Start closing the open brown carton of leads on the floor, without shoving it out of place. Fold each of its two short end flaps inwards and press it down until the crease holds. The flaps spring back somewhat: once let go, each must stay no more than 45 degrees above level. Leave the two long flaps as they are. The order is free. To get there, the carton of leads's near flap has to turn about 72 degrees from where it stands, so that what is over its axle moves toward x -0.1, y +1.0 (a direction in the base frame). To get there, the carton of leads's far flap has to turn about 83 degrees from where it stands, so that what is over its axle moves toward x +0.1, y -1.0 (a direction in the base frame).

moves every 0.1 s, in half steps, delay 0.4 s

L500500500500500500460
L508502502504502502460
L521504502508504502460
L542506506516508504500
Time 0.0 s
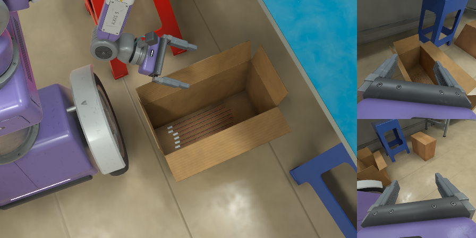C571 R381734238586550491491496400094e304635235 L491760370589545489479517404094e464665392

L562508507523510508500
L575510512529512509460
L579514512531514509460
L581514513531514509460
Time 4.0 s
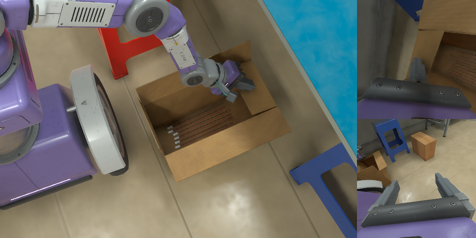C571 R381734238586550491491496400094e304635235 L533796371572569508438569463000e468683368

L492470494492506511500
L480452487485508519500
L464442479482512527500
L450440471481514528500
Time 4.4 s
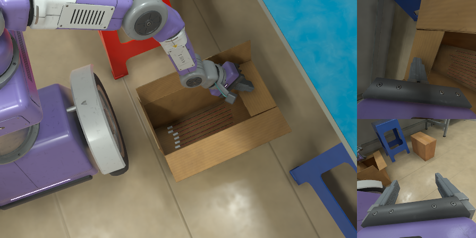C571 R381734238586550491491496400094e304635235 L532797371572569507437569463000e467685367

L440446464480514530500e505414550
L431454459479514532500e496426547
L427460458479514532500e494440537
L421468457479514532500
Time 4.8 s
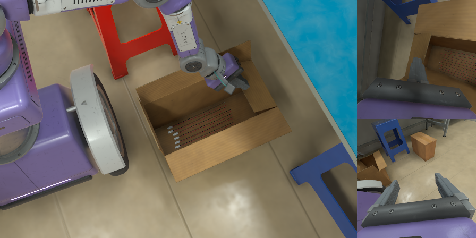C571 R381734238586550491491496400094e304635235 L527786368560580495425554462000e474669375

L419474456479512532500
L418478455479512532500
L416484454477514531500
L415488456477514531500
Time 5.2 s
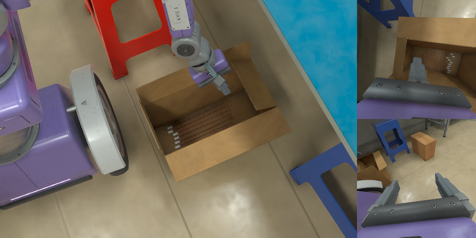C571 R381734238586550491491496400094e304635235 L512776359539589477412530464000e474653384

L417488457480514530500e450528544
L418492455480514530500e460530529
L416496454477514531500e465538520
L415500456477512531500e468544513
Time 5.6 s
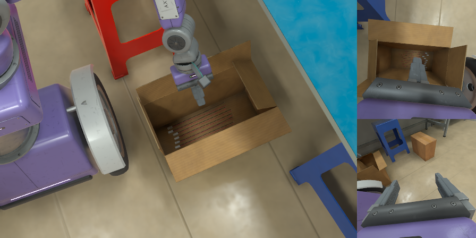C571 R381734238586550491491496400094e304635235 L494772350515591460405503470000e467650395

L417500457480512530500e472548506
L424504460481512528500e478546500
L433506468484510523500e485542494
L454506476489508517500e490532493
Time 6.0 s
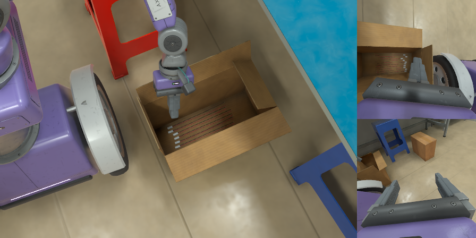C571 R381734238586550491491496400094e304635235 L476771340491584446404477481000e457656402

L473504486494506511500
L488502494497502505500
L496500498
hold
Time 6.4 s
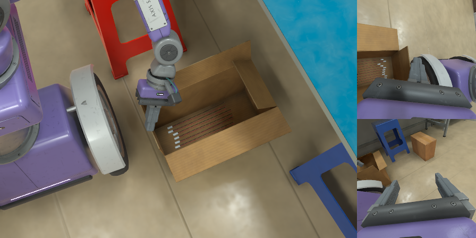C571 R381734238586550491491496400094e304635235 L460771332471572437410458493000e452666403

hold
L490508497
L481520493
L477534492
L480544494
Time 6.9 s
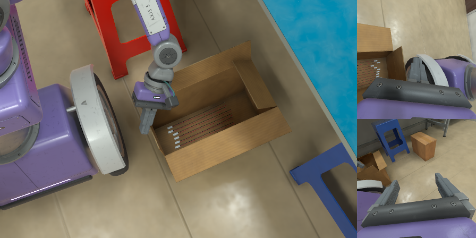C571 R381734238586550491491496400094e304635235 L458772331468570437411454495000e452668402

L499538502
L522524509
L533512515
L535508516
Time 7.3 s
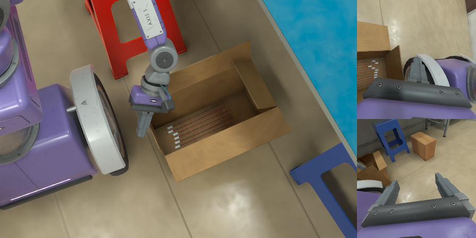C571 R381734238586550491491496400094e304635235 L455776330468570437411454495000e450672401

L543514518
L546524520
L550536521
L548544521
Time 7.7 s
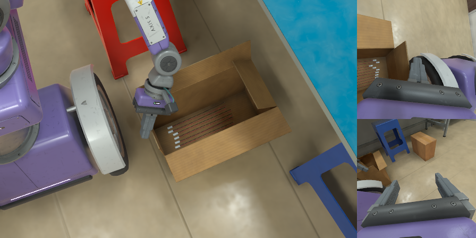C571 R381734238586550491491496400094e304635235 L457782331467570437411454495000e449677398

L539544516
L528544512
L517534507
L509524505
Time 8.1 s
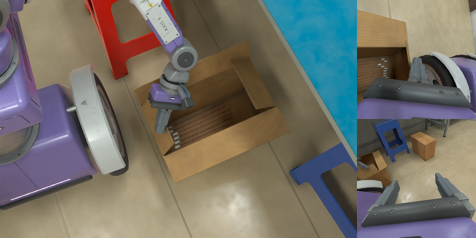C571 R381734238586550491491496400094e304635235 L468786336468570437411455495000e451682393

L504512502
hold
L500502500
hold
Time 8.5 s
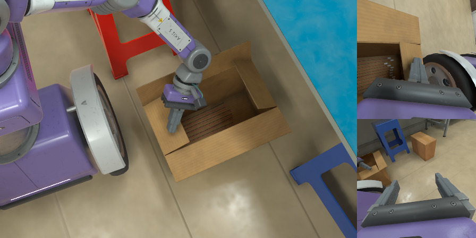C571 R381734238586550491491496400094e304635235 L474794338467570437411454495000e452691383

hold
L502484501500500500540
L504466502500500500540
L505442503500500500540
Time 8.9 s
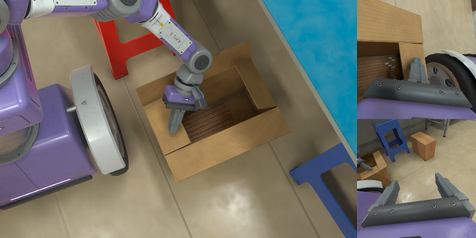C571 R381734238586550491491496400094e304635235 L474796339468570437411454495000e452692381

L508422502500500500540e514430559
L512410506500500500540e516420556
L514408507499500502540
L517416507499500502540
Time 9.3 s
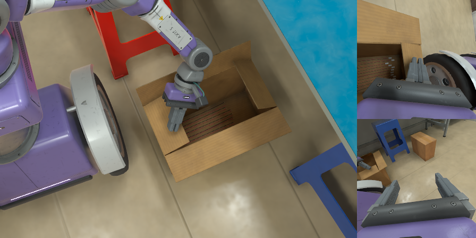C571 R381734238586550491491496400094e304635235 L475791339468570437411454495010e452689384

L515430506498500499533
L513450505
L508468502499500502500
L504486502
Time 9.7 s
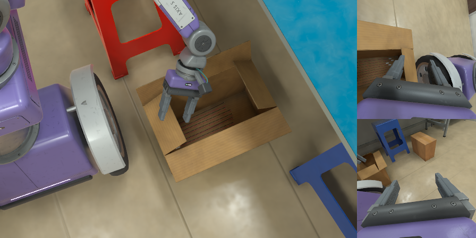C571 R381734238586550491491496400094e304635235 L478772340468571437411454495068e455673396

L502496501
hold
hold
hold
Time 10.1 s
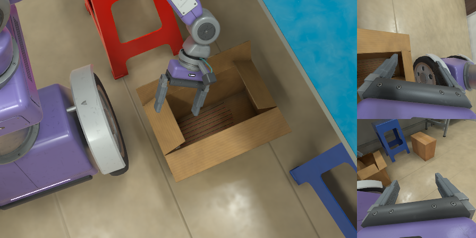C571 R381734238586550491491496400094e304635235 L480762341468570437411454495094e456664400

hold
hold
hold
hold
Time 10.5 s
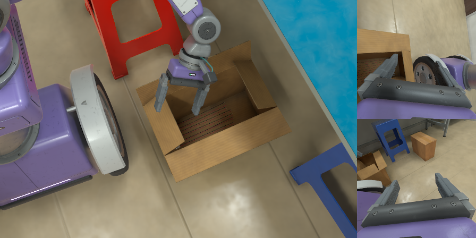C571 R381734238586550491491496400094e304635235 L480762341468570436411454495094e456664400

hold
hold
hold
hold
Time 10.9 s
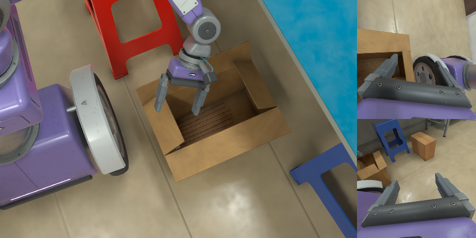C571 R381734238586550491491496400094e304635235 L480762341468570436411454495094e456664400

hold
hold
hold
hold
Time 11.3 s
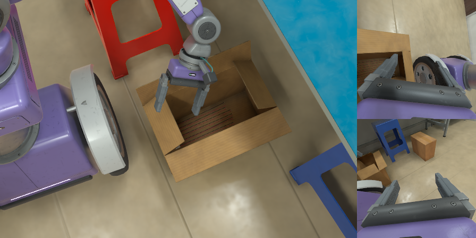C571 R381734238586550491491496400094e304635235 L480762341468570436411454495094e456664400

done
